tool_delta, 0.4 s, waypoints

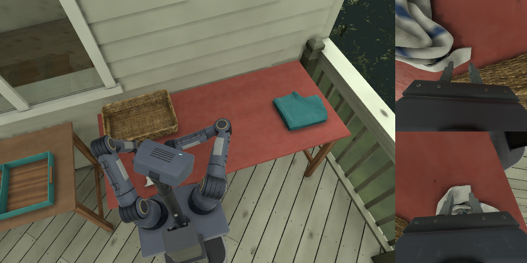R -241 1539 715, 0 100 0, -26 0 -97, 37. L -437 1542 826, 15 91 38, -93 0 37, 37. Base. Camera 2403, -6 85 52, 100 7 0

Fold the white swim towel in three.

R498501547500501491500 L513502539501498504500
